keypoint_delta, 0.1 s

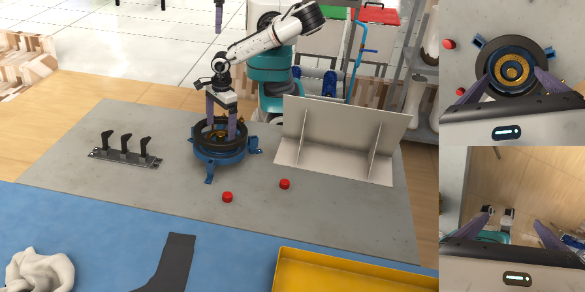R 18 631 1948, 0 100 0, 4 0 100, 128. L 29 803 1313, 2 100 1, -55 0 84, 125. Base. Camera 1722, 2 55 83, 100 -3 0

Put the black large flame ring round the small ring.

R500500501 L500511500497501504503501496 B500500500
